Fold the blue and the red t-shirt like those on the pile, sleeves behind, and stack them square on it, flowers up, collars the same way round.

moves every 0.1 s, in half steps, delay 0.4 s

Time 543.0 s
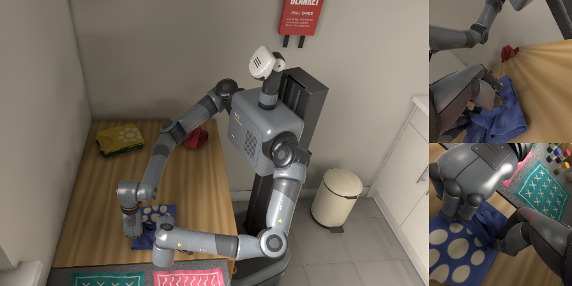C540 R444775444494588547510547412000t517533624i524549624m506549625r487548621e470720527 L473775447495588547510547412000t514463624i524448625m506447625r487452621e561730405

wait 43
R499500498 L501500497
R499498494 L500498496
R501494488 L501496488
R501494484 L501494484
R502496481 L502496481
R500500480 L502498481
R502502481 L502502481
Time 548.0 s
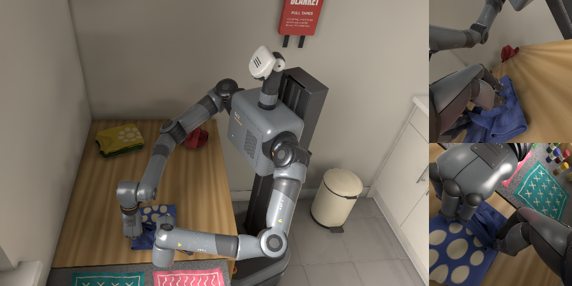C540 R444775443494588547510547412000t517533624i524549624m506549625r487548621e470720526 L473775446495588546510547412000t514463624i524448625m506447625r487452621e561730405

R501504484 L503504483
R501504488 L501504488
R501504493 L500504491
hold
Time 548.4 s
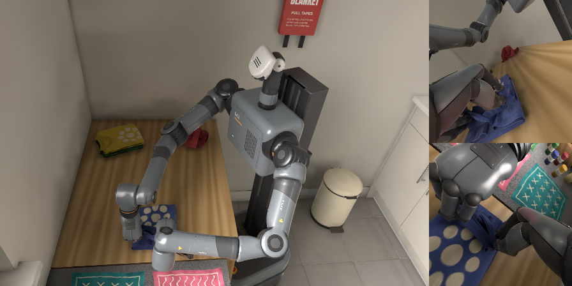C540 R444774439494588547510547412000t517533624i524549624m506549625r487548621e472718522 L473774442495588547510547412000t514463624i524448625m506447625r487452621e561729405

hold
R500500500
hold
hold
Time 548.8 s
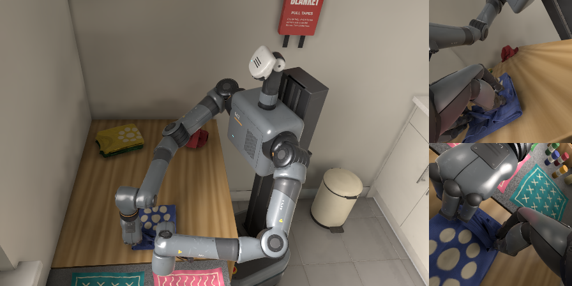C540 R445775437494588547510547412000t517533624i524549624m506549625r487548621e474716519 L473775439495588547510547412000t514463624i524448625m506447625r487452621e561729405

hold
R499500498491500500500 L502500499491500500500
R499498498481502498500t503526490i499489495m500496497r500505501 L502498499481500498500t506475489i499513494m500505496r500495500
R499498503479502497500t501506497i501508501m500510499r498517502 L500498500479500497500t503497498i501495499m500491499r499487501e502478486
R498498501478500499500t500490500i502520501m500521500r498522502 L500498500479500497500t502515500i502483500m500481499r498479500
R497498499478500499500t500485501i502523500r498520500 L501498497477500497500t502519501i502479500m500483500r498477501
R499498498479500497500t500482501i502519499m500515500 L501498497478500499500t502521500i502480499m500485500r499486499
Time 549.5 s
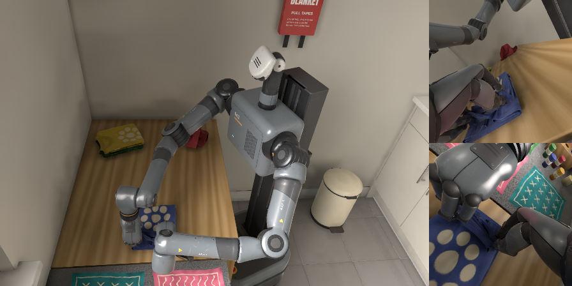C540 R445775436495590543510543410000t517533624i524549624m506549625r487548621e473717520 L474775439495590542510543410000t514463624i524449625m506447625r487452621e561729404

R500498500479500497500t500491500i501509499m500508500r499506498 L500498500479500498500t501509500i501491499m500494500r499493499
R500498500477500497500t500498500i500502500 L500498500479500497500t500502500i500498500m500498500
R500500500479500498500e497518537 L500498500477500497500t500498500
R500500500479500498500i500499500 L499498498479500498500m500501500
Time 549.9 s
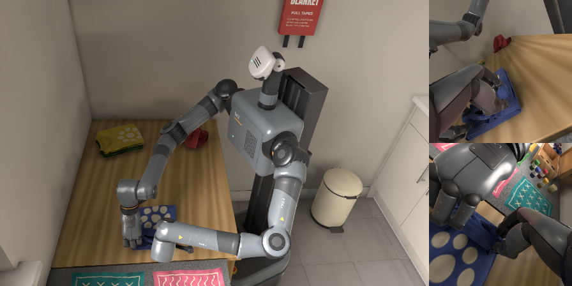C540 R445775435496596527511527404027t517524624i525569625m506568625r485570622e470723529 L474775438497596526511527404029t516476624i525431625m506430625r485430622e561724402

Rt500501500 L502500499488500499500t500499500i500501500
hold
R501500497499500498500
hold
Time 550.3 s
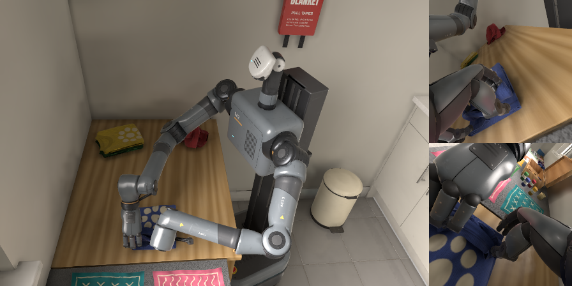C540 R445775435498599511511511401038t517519624i526574625m506573625r485574621e470728536 L474775438499599510511510401038t517480623i526426625m506426625r485426621e561721400

hold
hold
hold
hold
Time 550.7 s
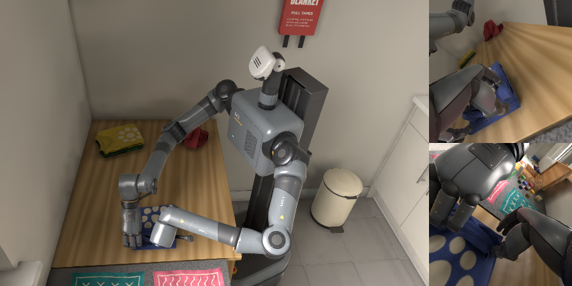C540 R445775434499600507512507401037t517520624i526573625m506573625r485574621e470729539 L474775437500600507512507401037t517480624i526427625m506426625r485426621e561720400

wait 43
R500500500496500500500 L499500498496500500500
R499500498491500500500 L500500496491500500500
R500502496487500500500 L502500495484500499500
R500502491481500498500 L500502491479500498500
R500502487477502497500 L500502487477500497500
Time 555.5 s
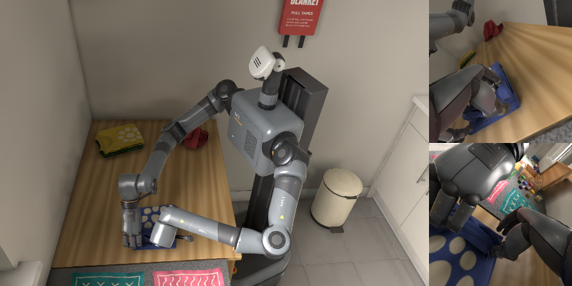C540 R445775434500600507512507401037t517520624i526573625m506573625r485574621e470729539 L474775437500600507512507401037t517480624i526427625m506426625r485426621e561720400

R501502484477502497500 L503502483479500498500
R503502479484500499500 L503502479487502500500
R504502474 L504502474
R504502470498500501500 L504502470
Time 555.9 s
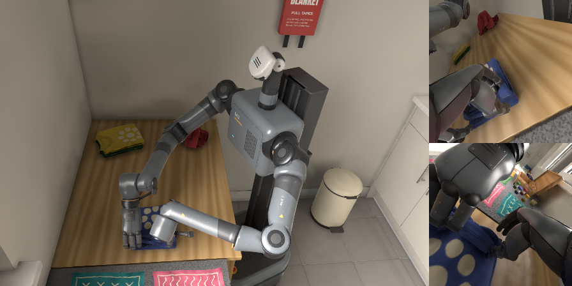C540 R445775432501600495511495401037t517520624i526573625m506573625r485574621e471732541 L474775435501600494512494401037t517480624i526427625m506427625r485426621e560719399

R505502467498500501500 L505502467
R503500468497500499500 L504502465
R505502467496500500500 L503500468
R505500467 L504500470
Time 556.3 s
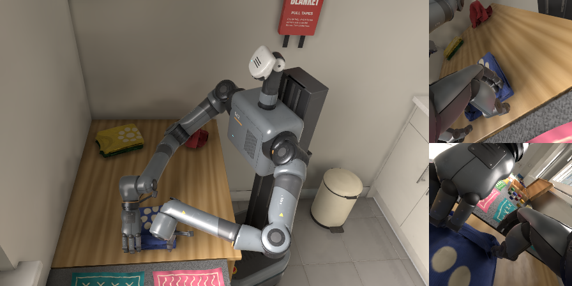C540 R446776427502599485511485402037t517520624i526573625m506573625r485574621e473734541 L475776430501599486511486402037t517480624i526427625m506427625r485426621e560717398

R505502467497500499500 L503502468
R504500465497500499500 L502502466
R503500463496500500500 L503500463
R503500468 L505500467
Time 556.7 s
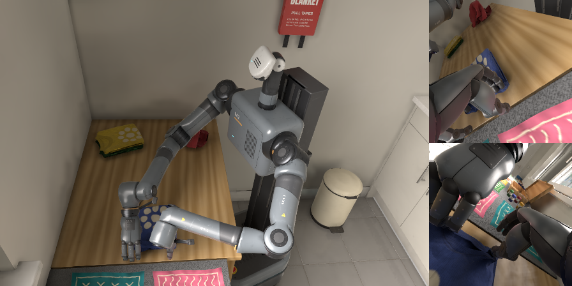C540 R447776419502599483511483402037t517520624i526573625m506573625r485574621e474732535 L475776422501599486511486402037t517480624i526427625m506427624r485426621e561716398

R504500474496500502500 L505500472
R503496483496502502500 L503496479502500499500
R500492491496502500500 L503490483504500500500e502488495
R500482496 L503482488504500500500
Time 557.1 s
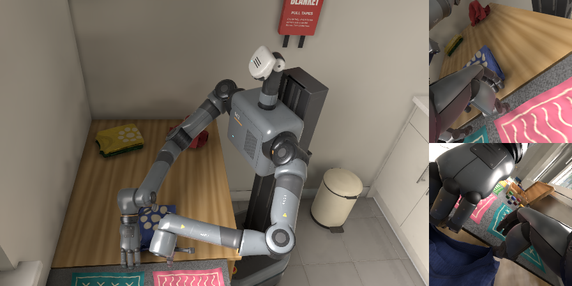C540 R448776412503598481511481403037t517520624i526573625m506573625r485574621e476729527 L476776415501599486511486402037t517480624i526427625m506427624r485426621e562715397

R499474498497500499500 L505474487504498500500
R499468498496500500500 L505468491507500501500
R499470498 L505470496
R500476500 L504476498503500501500
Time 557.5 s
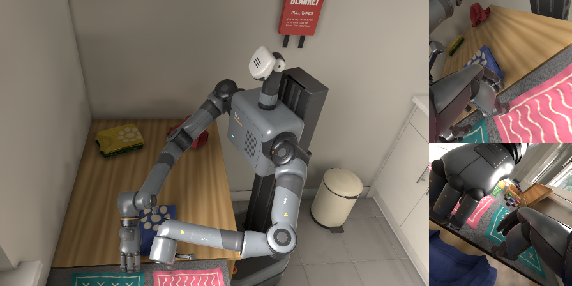C540 R448775408502598478511478403037t517520624i526573625m506573625r485574621e477728524 L477775410501599488511488401037t517480624i526427625m506427624r485426621e563714396

R500482500 L502482499502500499500
L502490499502500499500
R502496499
hold
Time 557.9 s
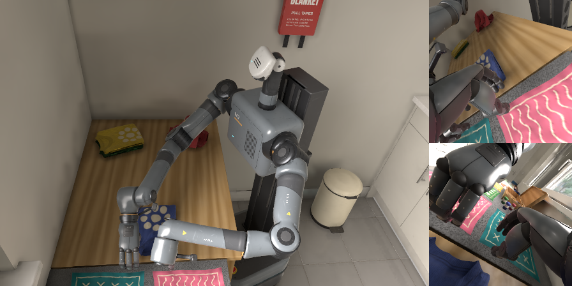C540 R448769408502597476511476403037t517520624i526573625m506573625r485574621e476728525 L478769409501600492511492401037t517480624i526427625m506427624r485426621e564711395

hold
hold
hold
R500498509 L501498506500494500500
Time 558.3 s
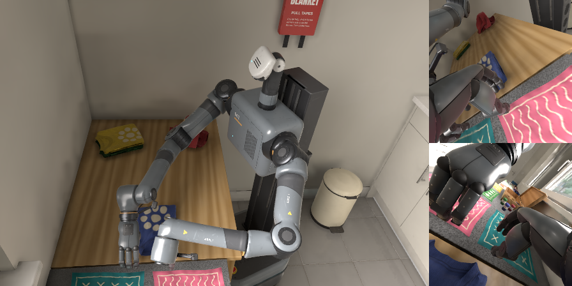C540 R448767408503597477511476403037t517520624i526573625m506573625r485574621e475727525 L478767409501600493511493401037t517480624i526427625m506427624r485426621e565710395

R497496517 L500494513500488500500
R495492528502500499500 L501488522503482501500
R494488536504500500500e480500538 L504486529503476501500
R495486542e476500544 L504484533503472501500
R495486546504502500500 L504482538503468501500
R494488549504502500500 L503482540503466501500
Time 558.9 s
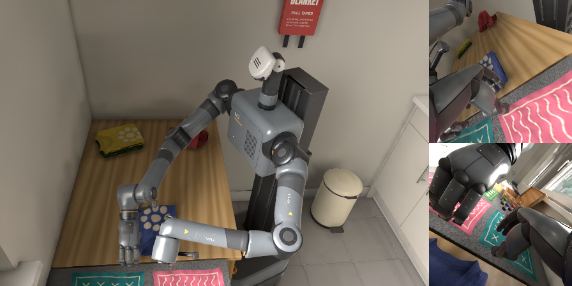C540 R448767409502597476511476403037t517520624i526573625m506573625r485574621e475728527 L478766410501600493515493401037t517480624i526427625m506427624r485426621e566710395

R493488547504502500500 L503484540503466501500
R494490545506502499500 L502486539503466501500
R494490545 L501488537503466501500
R496492544504500500500 L499488538502466504500
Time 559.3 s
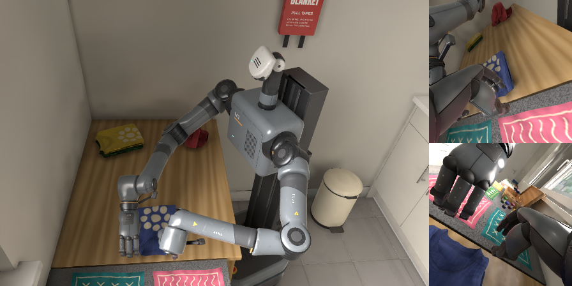C540 R447764418502598479510479403037t517520624i526573625m506573625r485574621e471729536 L479763417501600495535495407037t517480624i526427625m506427624r485426621e572709394

R497494541504500500500 L499492538502466504500
R496496539506502499500 L499494538503466501500
R496498539506502499500 L498498538503466501500
R496498539504502500500 L495500537503466501500
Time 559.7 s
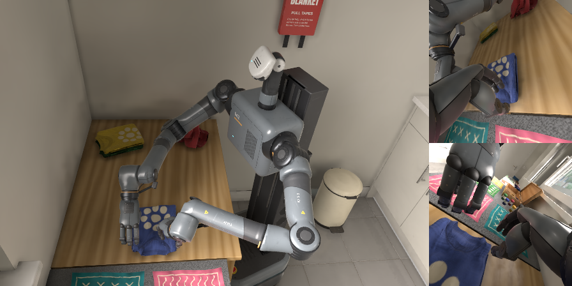C540 R445762428501598482509482402037t517520624i526573625m506573625r485574621e469731544 L479760425502600498558497419037t517480624i526427625m506427624r485426621e578707393

R495500537504502500500 L495500537500466500500
R495500537504504500500 L496500539500466500500
R497500537 L494500540500466500500
R497500537504502500500 L493500538500466500500
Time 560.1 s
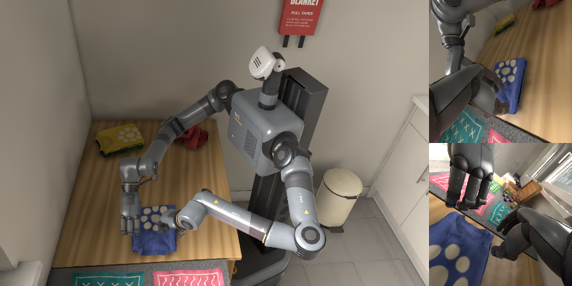C540 R444761437501599486507486401037t517520624i526573625m506573625r485574621e468732552 L479758434500600499577499437037t517480624i526427625m506427624r485426621e582707393

R497500537504504500500 L493500538500466500500
R499500536504504498500 L493500538498466501500
R498500534504504500500 L494502540498466501500
R497500532 L493502538500466500500
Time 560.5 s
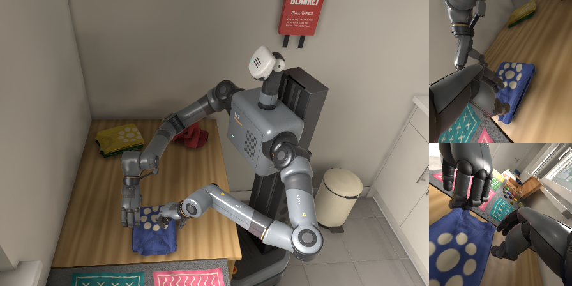C540 R443761446501599488505488401037t517520624i526573625m506573625r485574621e468733559 L478758442500600500591500458037t517480624i526427625m506427624r485426621e581711394

R497500532504502500500 L494502536500466500500e465536520
R499500531504504498500 L492500536498466501500e460534523
R498500529504504498500 L492500536498466501500e455536527
R499500527503502501500 L492502535500466500500e454536530
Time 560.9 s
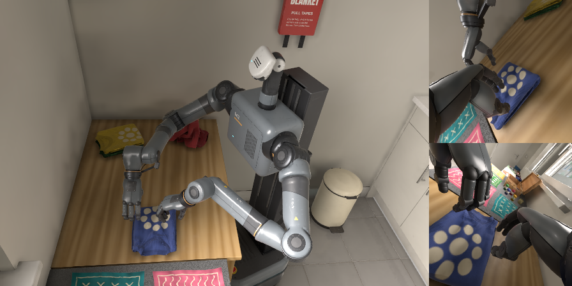C540 R443761454500600491502491400037t517520624i526573625m506573625r485574621e468733565 L476759451500600500599500483037t517480624i526427625m506427624r485426621e576720397

R499502527504502500500 L493504532500466500500e453532532
R500502524504504500500 L493502532500466500500
R498500521503504501500 L493502532500466500500
R500504520503502501500 L491508528498466501500
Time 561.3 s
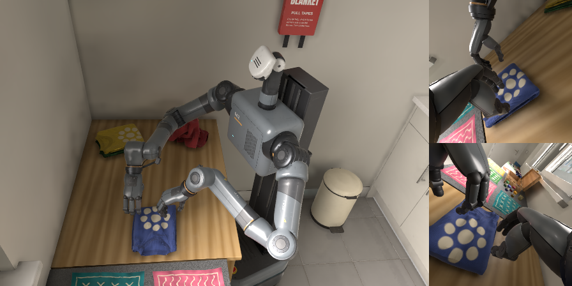C540 R442761460500600494500494400037t517520624i526573625m506573625r485574621e469733570 L474759459500600500600500509037t517480624i526427625m506427624r485426621e567728402

R500510520504502498500 L488514527498466501500
R501516517504502498500 L487520525500466500500
R500518515503502501500 L486524526500468500500
R501520513503502501500 L487524524499470498500
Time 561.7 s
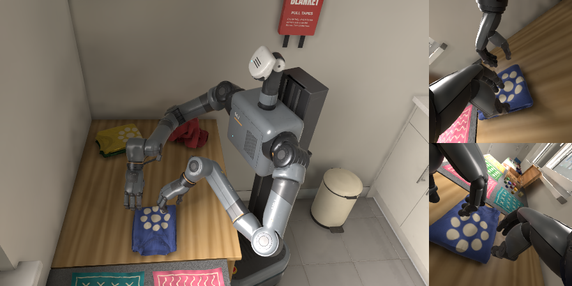C540 R442761466500600496497496400037t517520624i526573625m506573625r485574621e469733575 L473760466500600500594500535037t517480624i526427625m506427624r485426621e557735410

R500518511502502499500 L489522518500474500500
R501514508502502499500 L491518513500482500500
R500510504 L495512509500486500500
R501504502 L497504503
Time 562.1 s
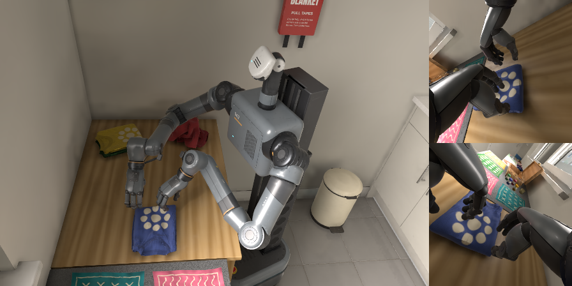C540 R442764470500600499496499400037t517520624i526573625m506573625r485574621e470734578 L470764472500600500582500558037t517480624i526427625m506427624r485426621e549741420

hold
L500500500
hold
R500502500
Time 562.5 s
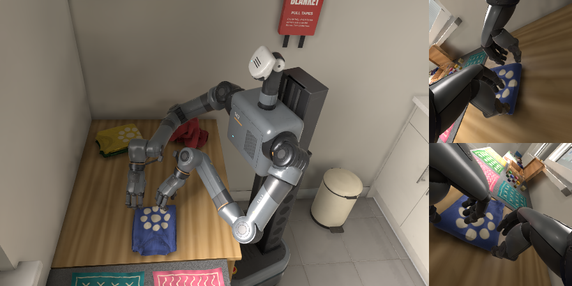C540 R442767472500600500495500400037t517520624i526573625m506573625r485574621e471734579 L468768475500600500572500570037t517480624i526427625m506427624r485426621e545744427

R500504500 L501502497
R503506501498500501500 L502506495
R506508499496500500500 L503510492500498500500e505496491
R506512499496498500500 L504514489
R506516499494496501500 L504516489500498500500
